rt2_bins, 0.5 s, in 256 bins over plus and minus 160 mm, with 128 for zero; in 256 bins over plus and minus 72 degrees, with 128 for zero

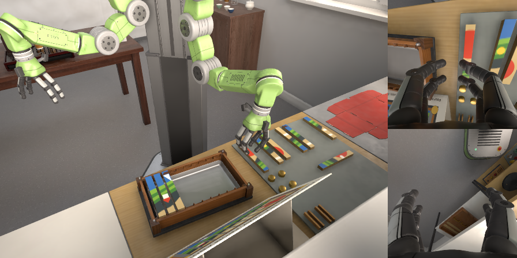R 349 -386 235, 0 0 -100, 0 100 0, 126, tips 18 -74 147, 18 74 147, -18 74 147, -18 -74 147. L 286 406 87, 11 -13 -99, -65 74 -17, 24, tips 19 20 147, 18 -20 147, -18 -20 147, -18 21 147. Base. Camera 1009 426 721, -75 -24 -61, -28 96 -3

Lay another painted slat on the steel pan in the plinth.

0 128 128 128 128 128 128 0 128 128 128 128 128 128 128 128 128 128 128 128 62 190 120 133 132 129 206 128 128 128 128 128 128 128 128 128 128 128 128 128 128 128
